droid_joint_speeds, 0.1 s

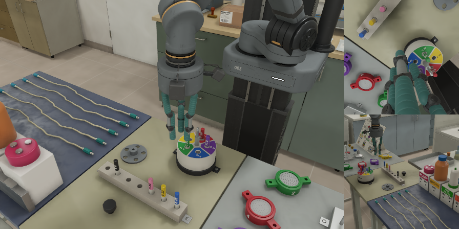R joints -46 69 27 107 -15 55 -36, 493 -29 203, -1 0 -100, -4 -100 0, 26. Torso joints 876. Camera 952 271 657, -66 -47 -59, -57 82 -1

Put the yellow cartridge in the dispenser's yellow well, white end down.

[0.30, -0.58, 0.63, -0.70, -0.03, 0.11, -0.09, 0.80, 0.000]
